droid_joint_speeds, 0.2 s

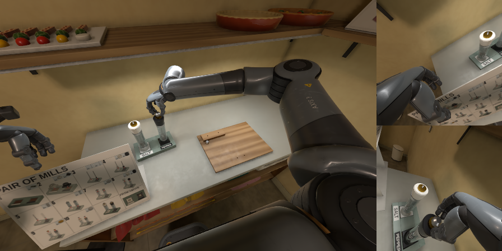R joints 87 53 -87 99 84 -41 19, 629 -7 265, 1 0 -100, 63 78 0, 31, tips 17 23 124, 26 71 124, 6 71 125, -13 40 67. L joints 57 115 -56 114 -79 71 -145, 433 355 337, -34 -9 -94, -90 -26 35, 59, tips 17 -9 124, 27 -85 125, 6 -85 125, -16 -85 121. Torso joints 778. Base. Head -16 47. Camera 127 -22 683, 66 -19 -73, -28 -96 0

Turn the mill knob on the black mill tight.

[-0.38, -0.28, 0.78, -0.70, 1.34, -0.67, -2.63, 0.67, 0.000, 0.000, 0.000, 0.000, 0.000, 0.000, 0.000, 0.000, 0.000, 0.000, 0.000, 0.000, 0.01, -0.01, 0.01, 0.00, 0.00, 0.03, 0.01, 0.38, 0.000, 0.000, 0.000, 0.000, 0.000, 0.000, 0.000, 0.000, 0.000, 0.000, 0.000, 0.000, -0.007, 0.000, 0.000, 0.00, 0.00, 0.00]
